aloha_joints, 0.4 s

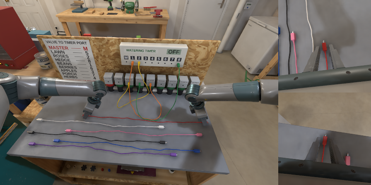R joints 85 38 -116 99 -112 89 -22, 583 -353 21, 0 -50 -87, -100 0 0, 30. L joints 80 41 -109 100 64 -93 154, 581 368 21, 0 50 -87, 100 -1 -1, 30. Torso joints 801. Base. Head 4 44. Camera 139 6 670, 71 5 -70, 7 -100 0
[1.404, 0.712, -1.905, 1.739, 1.121, -1.631, 2.696, 0.24, 1.485, 0.656, -2.029, 1.732, -1.953, 1.561, -0.380, 0.23, 0.801, 0.000, 0.000, 0.000, 0.069, 0.769]

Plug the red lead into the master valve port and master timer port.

[1.402, 0.711, -1.905, 1.736, 1.120, -1.629, 2.695, 0.00, 1.481, 0.655, -2.030, 1.728, -1.954, 1.559, -0.381, 0.00, 0.801, 0.000, 0.000, 0.000, 0.068, 0.769]
